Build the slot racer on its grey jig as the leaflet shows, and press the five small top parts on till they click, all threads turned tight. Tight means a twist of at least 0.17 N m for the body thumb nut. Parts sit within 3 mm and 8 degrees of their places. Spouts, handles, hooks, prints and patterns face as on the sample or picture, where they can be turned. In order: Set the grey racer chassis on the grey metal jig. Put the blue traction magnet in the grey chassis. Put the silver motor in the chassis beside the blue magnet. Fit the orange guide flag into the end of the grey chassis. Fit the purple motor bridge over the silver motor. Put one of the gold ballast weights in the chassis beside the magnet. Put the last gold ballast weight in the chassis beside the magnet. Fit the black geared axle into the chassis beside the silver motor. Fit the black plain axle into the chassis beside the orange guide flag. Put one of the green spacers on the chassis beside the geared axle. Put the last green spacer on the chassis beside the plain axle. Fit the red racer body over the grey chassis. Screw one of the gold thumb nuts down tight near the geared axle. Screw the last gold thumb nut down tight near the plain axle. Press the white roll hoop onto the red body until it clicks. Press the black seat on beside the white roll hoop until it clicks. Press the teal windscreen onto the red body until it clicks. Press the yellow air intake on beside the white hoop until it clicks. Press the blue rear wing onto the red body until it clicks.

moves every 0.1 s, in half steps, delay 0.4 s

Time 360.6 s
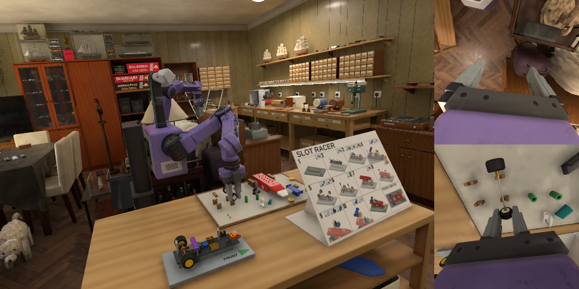C514 R508607467500600500593500537026e508535549 L462551709500600500460500592094e422497635

R487476368e502496372
R487476368e492498373
R488478370e481502374
R488478370e471506376
R488480375e464510380
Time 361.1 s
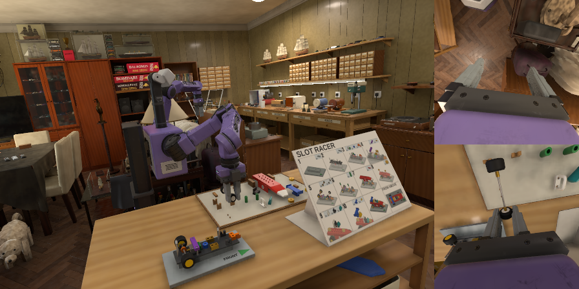C514 R506598443500600501593500537026e511532529 L462551709500600500460500592094e422497635

R490486392e463512396
R493494412e465516415
R495504431e470518434
R497510444e475520443
R497522453
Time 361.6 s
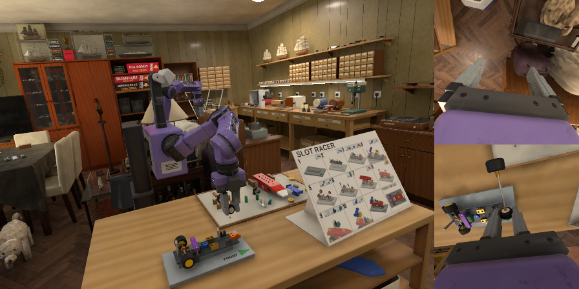C514 R503593414500600501593500537026e506532500 L462551709500600500460500592094e421497635

R498532459
R499542470
R499546480
R499544489
R500536496
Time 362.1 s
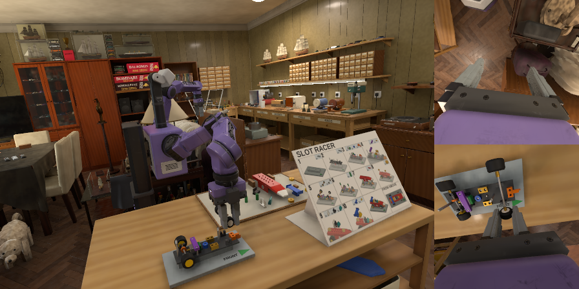C514 R502595400500600501593500537026e499536484 L462551709500600500460500592094e421497635

R500522500
hold
hold
R500498500
hold
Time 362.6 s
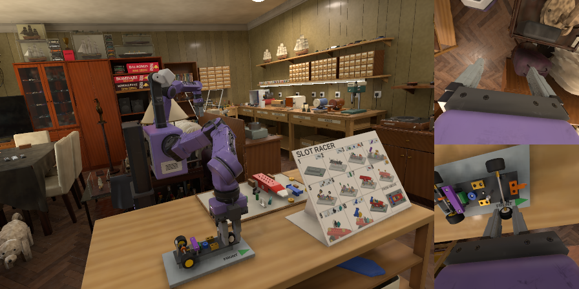C514 R502604396500600500593500537026e498541479 L462551709500600500460500592094e421497635

R500500500503500501500
R500504500508500503500
R500508500513500505500
R500512500516500506500
R500512500517500507500
R500512500513500505500
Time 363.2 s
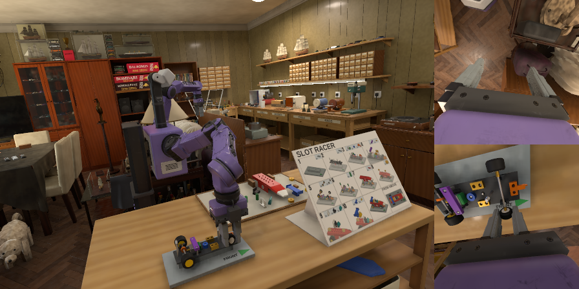C514 R502605396500600501593500537026e498541479 L462551709500600500460500592094e422497635

R498512501509500505500
R498514501506500504500
R498512501506502504500
R501510502505500502500
R501508502504500500500
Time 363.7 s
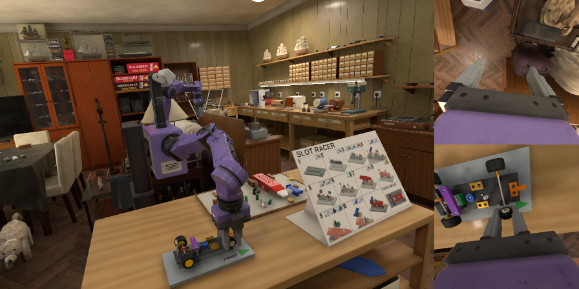C514 R502608396495599512593500537026e492545473 L462551709500600500460500592094e422497635

R499504503
R498500505
R497498504495500498500
R499498503489500496500
R500498500484500494500
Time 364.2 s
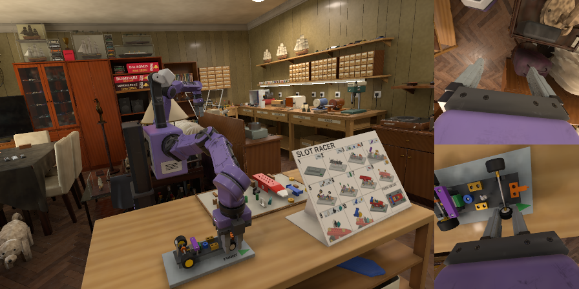C514 R502610396494598516593500537026e490547470 L462551709500600500460500592094e421497635

R502496499483500493500e533488535
R502496499483500493500
R501496497483500493500
R499498498
hold
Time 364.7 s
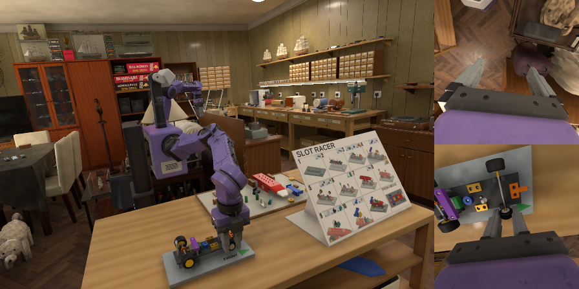C514 R501610397496599510593500537026e493545473 L462551709500600500460500592094e422497635

R500500500498500501500
R500500500
hold
R498500501500500500512
hold
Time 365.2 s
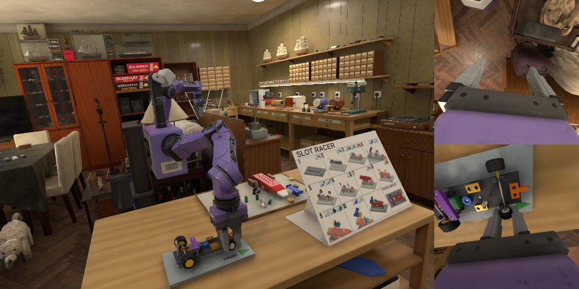C514 R502610396500600501593499537026e498543479 L462551709500600500460500592094e422497635

hold
R500498500
hold
R500486500
R500472500
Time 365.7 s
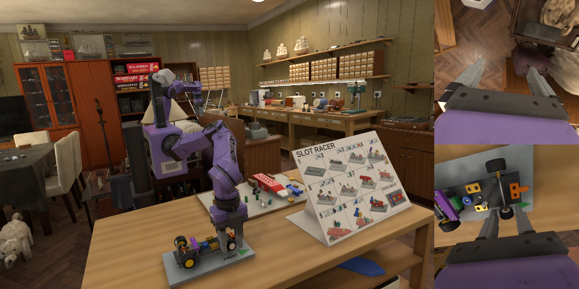C514 R502610396500600500593500537038e499543479 L462551709500600500460500592094e422497635

R500454500
R499442503
R500434500
R500434504500502500487
R506448522500506500500e507478523
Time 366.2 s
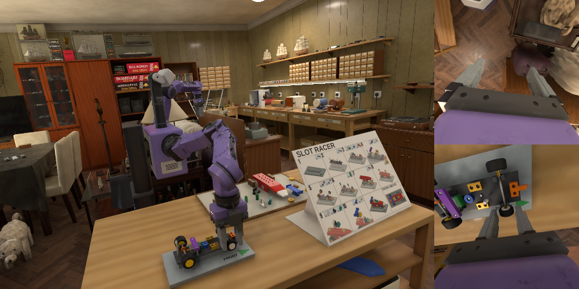C514 R502607396500600500593500537038e498542479 L462551709500600500460500592094e422497635

R511468546500514500500
R518488574500522500500
R524502595500528500500
R526510614500532500500e549480610
R527512625501536502500e545486620
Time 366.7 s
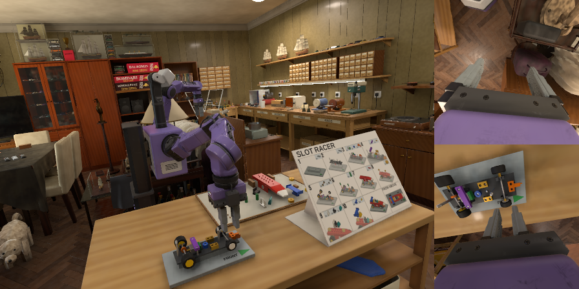C514 R502594398500600500594500535025e497537481 L462551709500600500460500592094e422497635

R530514630503538501500e538492624
R531514632503538501500e525494626
R532514634502538499500e515496626
R531514632502538499500e506498626
R531512632503538501500e496500624
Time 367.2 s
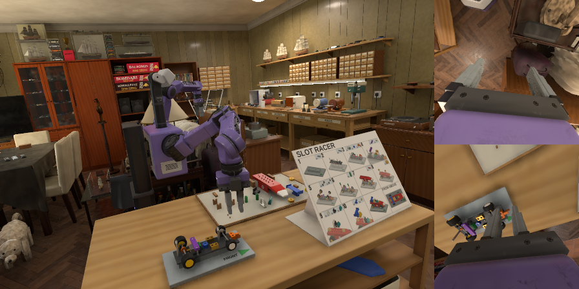C514 R508594421500600499599500512025e507532502 L462551709500600500460500592094e422497635

R530512630503538501500e485500621
R527512620503538501500e478502611
R525512606502534499500
R519510580502526499500
R515512557502518499500
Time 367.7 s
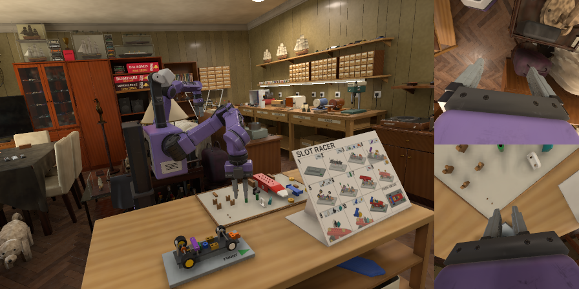C514 R515597451500600500598500482025e510531531 L462551709500600500460500592094e422497635

R509518538503510501500
R507522523501506502500
R503516512
hold
R498502501
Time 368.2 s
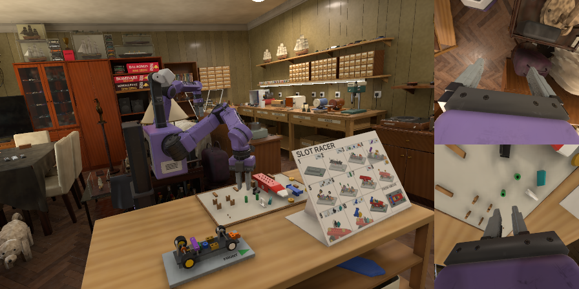C514 R520600470501600500592499462025e505532551 L462551709500600500460500592094e422497635

hold
hold
R501508502
R500518504e504514505
R502532508e507520505
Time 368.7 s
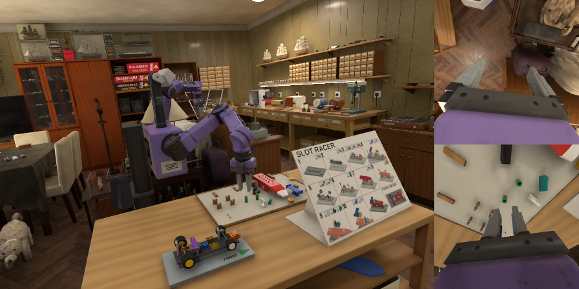C514 R520602473500600500592500460025e505533554 L462551709500600500460500592094e422497635

R502542508e509522505
R501544506e509520505
R499540503
R498530501
R500522500
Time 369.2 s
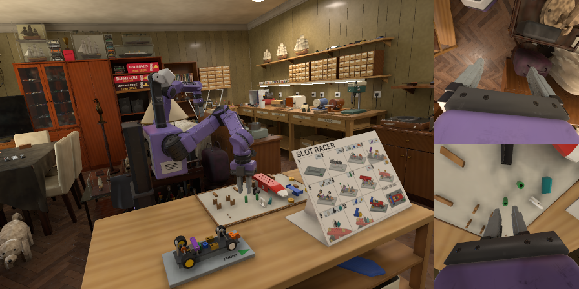C514 R520606473500600500592500460025e506535554 L462551709500600500460500592094e422497635

hold
hold
hold
R500500500500500500485
hold
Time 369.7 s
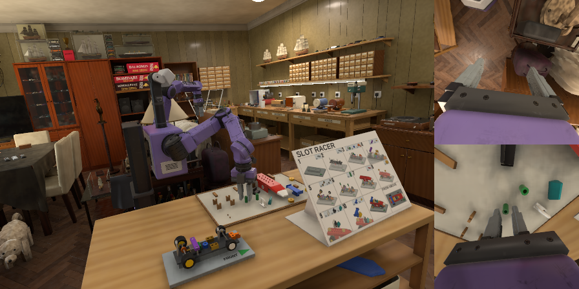C514 R520614474500600500592500460025e507538554 L462551709500600500460500592094e422497635

hold
hold
R500498500
R500488500500500500497
R500476500
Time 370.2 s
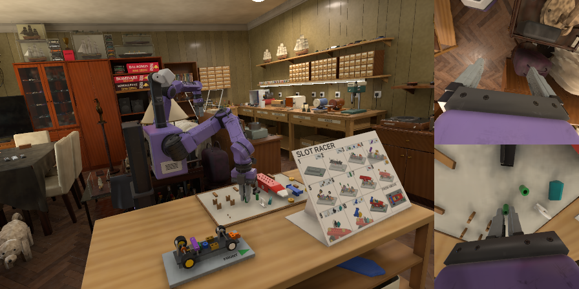C514 R520614474500600500592500460012e507538554 L462551709500600500460500592094e422497635

R500466500
R497458499e492486502
R489454487e495484494
R480452472500502500500e499482480
R467464454500510500500e507482463
R456476437500520500500e515486444
R442484417500526500500e521490425
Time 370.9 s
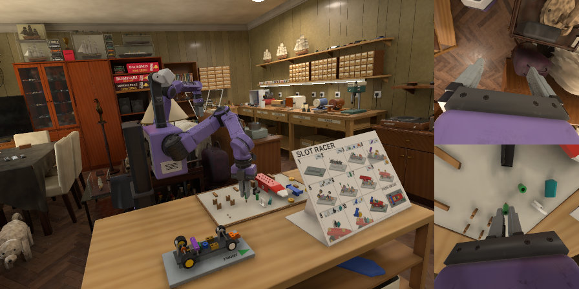C514 R520609474500600500592500460012e506536555 L462551709500600500460500592094e422497635

R432482402500530500500e522490407
R424482394500530500500e518490396
R423480391500530500500e511490390
R422480389498530501500e505494386
R422480389498530501500e495494385
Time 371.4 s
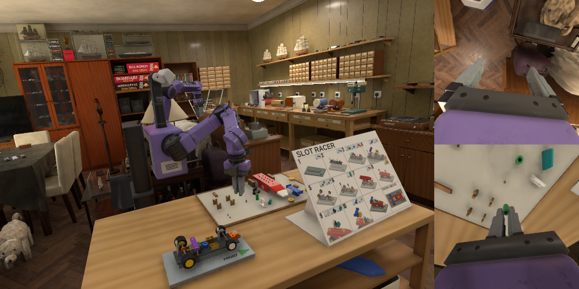C514 R513601463500600500587500451012e508532545 L462551709500600500460500592094e422497635

R423482391498530501500e486496384
R423482391498530501500e477498384
R423482391497530499500e468502384
R422480389497530499500e458504387
R423480388497530499500e450508389
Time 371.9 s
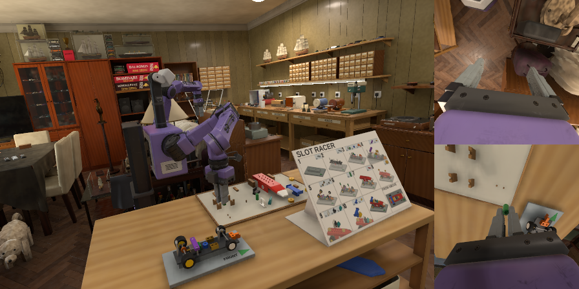C514 R495597439500600501574500432012e510530520 L462551709500600500460500592094e421497635

R424480390498530501500e442512390
R428482397498530501500e438516399
R434484405498526501500e437518411
R448490425498522501500
R465496446498516501500
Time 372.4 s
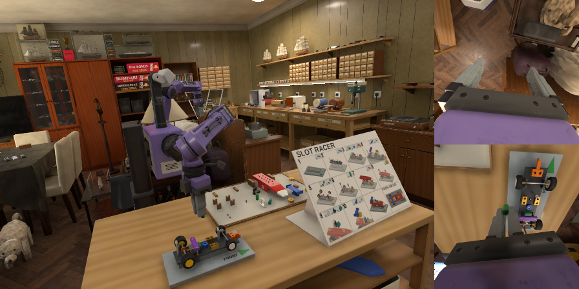C514 R478592414501600501556500417012e502530494 L462551709500600500460500592094e422497635

R479506466497510499500
R487512477
R492512488
hold
R499502498
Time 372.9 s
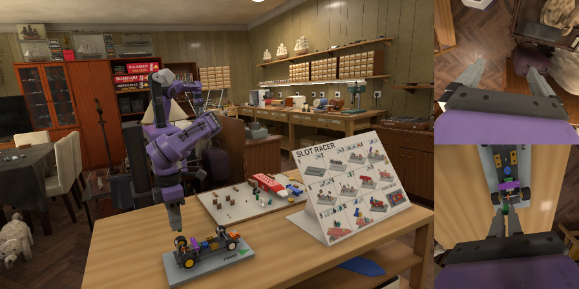C514 R464590395500600501539501408012e488533475 L462551709500600500460500592094e422497635

hold
hold
R501506497
R503512496
R501516497
R502516499
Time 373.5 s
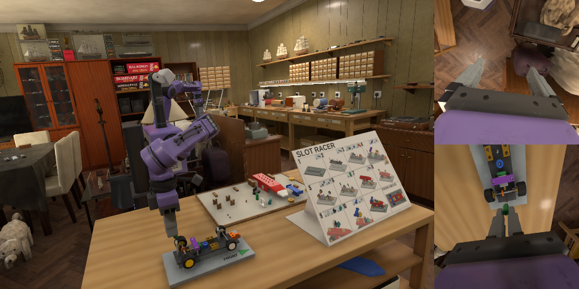C514 R462592392500600500537500407012e486535473 L462551709500600500460500592094e422497635

R503520501
R503520501
R500516500
R496508497
R495500498
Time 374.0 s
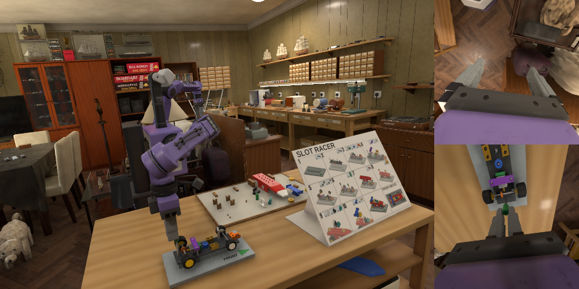C514 R462595392500600500537500407012e486536472 L462551709500600500460500592094e422497635

hold
R500502500
R503512501
R503522501
R501530502
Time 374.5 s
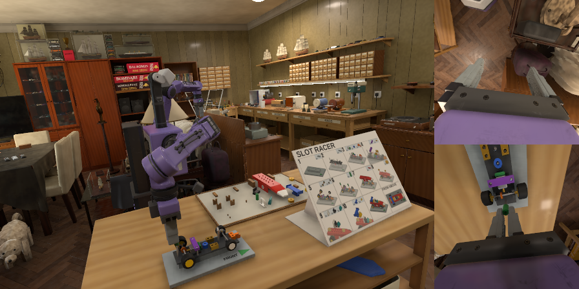C514 R462597392500600500537500407012e487537472 L462551709500600500460500592094e422497635

R500536500e507518497
R500540500
R500536500
R500526500
hold
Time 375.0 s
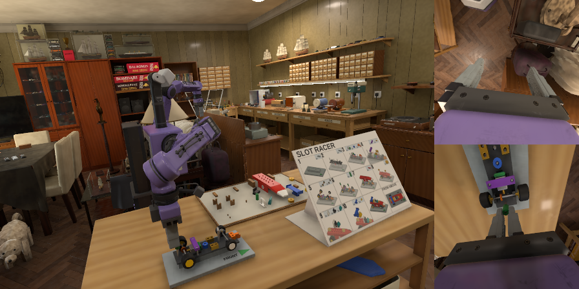C514 R462601392500600500537500407012e487538472 L462551709500600500460500592094e422497635

R500502500
hold
hold
R500498500500500500506
hold
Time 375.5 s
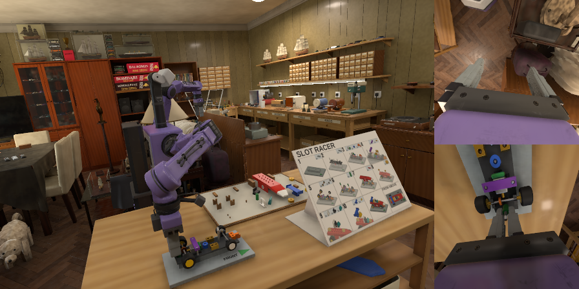C514 R462607392500600500537500407012e488540471 L462551709500600500460500592094e422497635

hold
R500500500
R500494500
R500482500
R500464500
R500450500
R502436504
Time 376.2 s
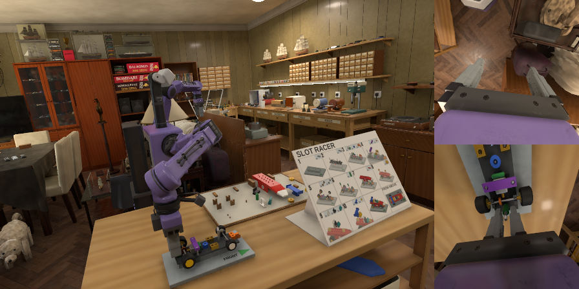C514 R462607392500600500537500407018e488540471 L462551709500600500460500592094e422497635

R505424506
R519432524500500500507e513472527
R539456552e539472552
R561484579e562476577
R575502595e568478594
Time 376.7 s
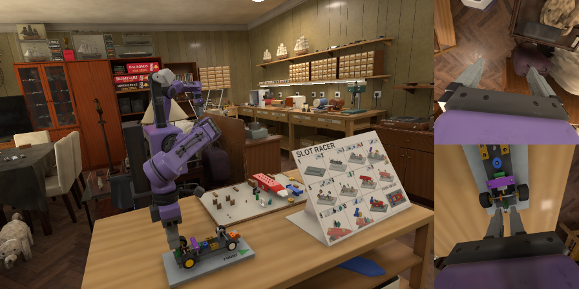C514 R462599392500600500537500407018e487537472 L462551709500600500460500592094e422497635

R581510603e565482602
R580514606e560488604
R580516606e552492608
R580516606e542496609
R580516606e533498609
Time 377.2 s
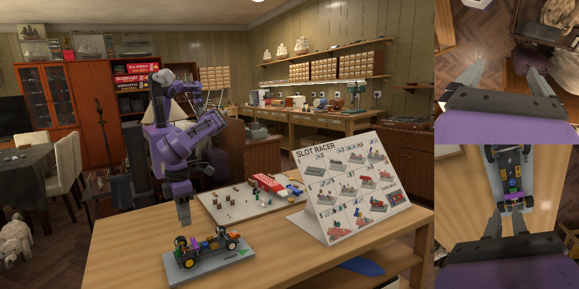C514 R472590404501600499537499407025e496531484 L462551709500600500460500592094e422497635

R580514606e525500610
R580514606e518502609
R580514606e509504609
R580514606e501506606
R580514606e494508603
